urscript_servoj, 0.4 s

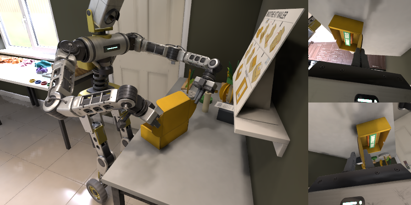R joints 50 40 -37 83 87 -86 -51, 524 -182 996, 10 61 -79, -98 20 2, 24. L joints 78 20 -73 40 111 -87 -85, 580 109 994, -15 -60 -79, 98 -21 -2, 2. Torso joints 467. Base. Camera 855 -672 1407, -50 73 -47, 82 57 2
servoj([0.8778, 0.6969, -0.6403, 1.4537, 1.5207, -1.4955, -0.8844]) # right
rq_move(199) # right
servoj([1.3626, 0.3462, -1.2733, 0.6911, 1.9386, -1.5162, -1.4846]) # left
rq_move(251) # left
set_torso([0.467])
set_base([0.000, 0.000, 0.0000])

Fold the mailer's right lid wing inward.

servoj([0.8730, 0.6918, -0.6436, 1.4542, 1.5138, -1.4879, -0.8826]) # right
rq_move(255) # left
set_base([0.000, 0.000, 0.0002])
